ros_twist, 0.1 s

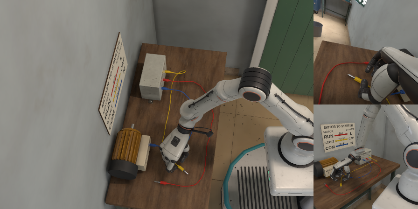R 575 21 35, -3 20 -98, 65 75 13, 13, tips 24 42 155, 25 91 157, 9 61 105, -14 57 94, -31 55 85. Base. Camera 550 620 1848, 6 -45 -89, -100 -2 -6

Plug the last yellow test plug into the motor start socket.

twist: {linear: {x: -0.027, y: 0.013, z: -0.095}, angular: {x: 0.12, y: 0.71, z: -0.07}}
gripper: {position: 0.013}
thumb: {thumb_x: 0.000, thumb_y: 0.000, thumb_z: 0.000}
index: {index_x: 0.000, index_y: 0.000, index_z: 0.000}
middle: {middle_x: 0.000, middle_y: 0.000, middle_z: 0.000}
ring: {ring_x: 0.000, ring_y: 0.000, ring_z: 0.000}
little: {little_x: 0.000, little_y: 0.000, little_z: 0.000}
cmd_vel: {linear: {x: 0.000, y: 0.000}, angular: {z: 0.00}}
